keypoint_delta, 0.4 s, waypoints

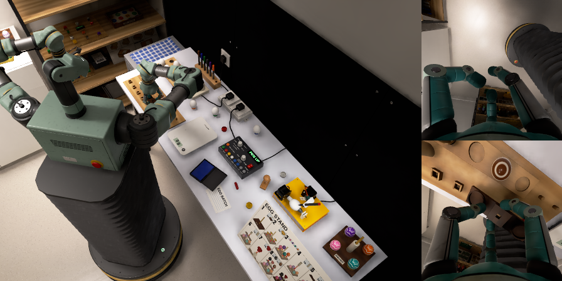R -324 1281 1194, -6 99 10, 55 12 -83, 32, tips 0 -20 145, 25 11 146, -22 10 146. L -679 1095 1158, 1 100 0, 98 -1 -19, 10, tips 0 0 147, 16 -10 109, -16 -10 108. Base. Camera 1362, 0 81 58, 100 0 0

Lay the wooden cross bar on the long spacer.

R631411462508502487492498511t500503499i487498496m512496496 L501500500504499498495499500t500500500i500500500m500500500 B500500500
